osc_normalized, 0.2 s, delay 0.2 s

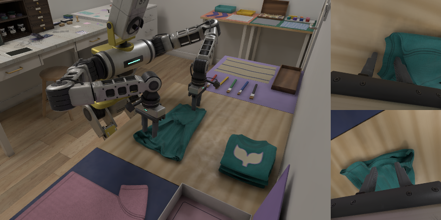R 414 -192 71, 1 -8 -100, -100 -3 -1, 41. L 384 151 15, 1 -5 -100, 21 -98 5, 40. Base. Camera 951 -683 660, -56 61 -56, 73 68 1

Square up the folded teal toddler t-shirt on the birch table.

[-0.135, 0.017, -0.006, 0.028, -0.001, -0.062, 0.34, 0.000, 0.000, 0.000, 0.000, 0.000, 0.000, 0.27, 0.000, 0.000, 0.000]
